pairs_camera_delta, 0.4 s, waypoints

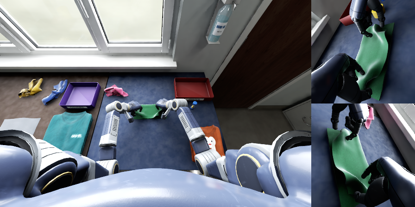R 38 53 828, 1 50 87, -74 -58 34, 21, tips 15 21 124, 15 72 125, 6 43 74, -10 41 66, -22 39 59. L -133 70 820, -1 49 87, -72 60 -35, 21, tips 15 -22 124, 15 -72 125, 7 -43 74, -10 -40 66, -21 -39 59. Base. Head 0 60. Camera 777, 0 -50 -87

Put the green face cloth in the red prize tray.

R: position x=+3 y=-19 z=-39 rotation rx=+2.3 ry=-1.2 rz=-3.9 grip=+21 thumb thumb_x=+0 thumb_y=-15 thumb_z=+0 index index_x=+0 index_y=+14 index_z=+0 middle middle_x=+0 middle_y=+0 middle_z=+0 ring ring_x=+0 ring_y=+0 ring_z=+0 little little_x=+0 little_y=+0 little_z=+0 | L: position x=-9 y=-19 z=-40 rotation rx=-0.5 ry=+0.7 rz=+0.2 grip=+12 thumb thumb_x=+0 thumb_y=+8 thumb_z=+0 index index_x=+0 index_y=-8 index_z=+0 middle middle_x=+0 middle_y=+0 middle_z=+0 ring ring_x=+0 ring_y=+0 ring_z=+0 little little_x=+0 little_y=+0 little_z=-1
